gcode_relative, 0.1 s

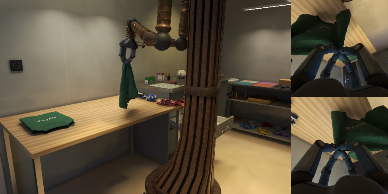R 536 -98 1232, 19 9 -98, 33 93 15, 8, tips 0 -15 174, 13 -2 173, -1 13 174, -10 3 172. L 451 85 1231, 18 8 -98, -93 35 -14, 7, tips 0 13 174, 14 0 174, 0 -14 173, -8 2 171. Base. Camera -333 1443 1319, 40 -89 -22, -91 -41 0

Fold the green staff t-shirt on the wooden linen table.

T1 G91 G1 X-6.5 Y-0.9 Z1.1 A0.2 B-0.6 C-2.5 S0.0
T2 G91 G1 X1.3 Y2.5 Z1.0 A0.4 B-0.7 C-2.5 S0.0
